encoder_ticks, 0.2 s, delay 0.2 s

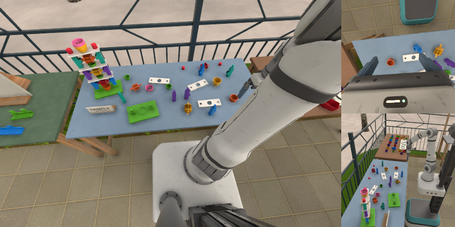R joints 45 6 125 0 49 -45, 333 -271 272, 0 0 -100, 0 100 0, 110. Torso joints 468. Base. Camera -11 145 761, 49 -4 -87, -8 -100 0
2557,2120,3470,2046,2603,1540,110,468,0,0,2048

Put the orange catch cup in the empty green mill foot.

2557,2113,3465,2046,2614,1540,110,425,0,0,2048
